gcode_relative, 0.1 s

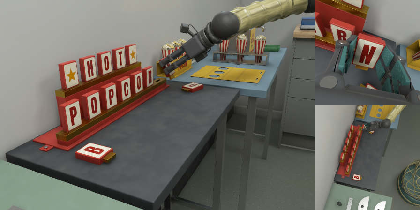R 832 -11 103, 80 18 -58, 23 -97 3, 49. Camera 254 782 320, 59 -73 -35, -78 -62 -2

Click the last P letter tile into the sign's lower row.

G91 G1 X8.2 Y-0.7 Z0.0 A1.3 B-3.9 C-0.4 S39.1
